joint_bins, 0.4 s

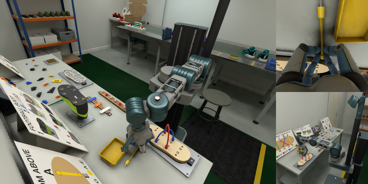R joints -80 81 75 30 47 89 86, 556 92 26, -27 0 -96, -67 -71 19, 22, tips 0 -21 157, 21 0 157, 0 21 157, -21 0 157. Torso joints 576. Base. Camera 942 287 609, -70 -43 -57, -56 82 7

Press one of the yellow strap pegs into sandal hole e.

106 150 144 99 130 128 120 36 128 128 128 128 128 128 128 128 128 128 128 128 128 128 128 128
